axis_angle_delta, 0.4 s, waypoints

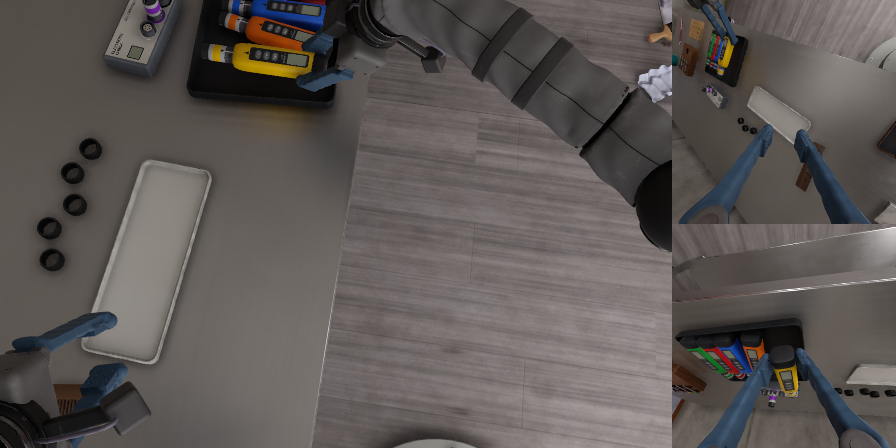R 794 -15 70, 37 36 -86, -85 49 -16, 34. L 482 310 217, 46 -24 -86, -84 19 -50, 34. Camera 326 142 798, 31 -13 -94, -37 -93 1

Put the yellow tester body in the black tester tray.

right position: 0.7 -0.3 -3.4; rotation: 0.87 -0.32 -0.37 0.1; gripper: 0.0
left position: 0.0 0.0 0.0
